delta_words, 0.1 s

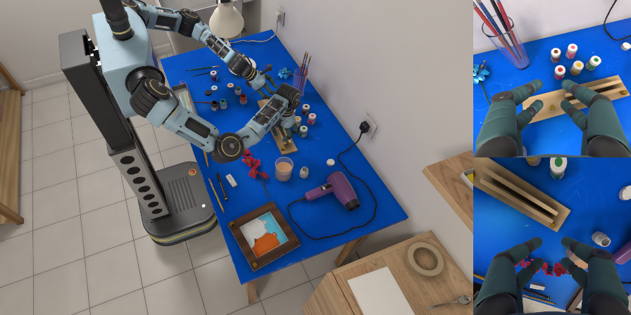R 140 1046 820, -1 100 1, 74 1 -68, 27, tips 19 -22 131, 19 21 131, -19 22 131, -19 -22 131. L 111 1040 1056, 66 75 3, 4 0 -100, 27, tips 18 22 131, 19 -22 131, -19 -22 131, -19 22 131. Base. Camera 1185, -4 83 56, 100 5 0

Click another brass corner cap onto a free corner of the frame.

R left 2 down 50 near 3 cw 1 open 1t500500500i500500500m500500500r500500500 L left 2 down 44 near 4 tipaway 0 open 1i500500500m500500500r500500500 B500500500
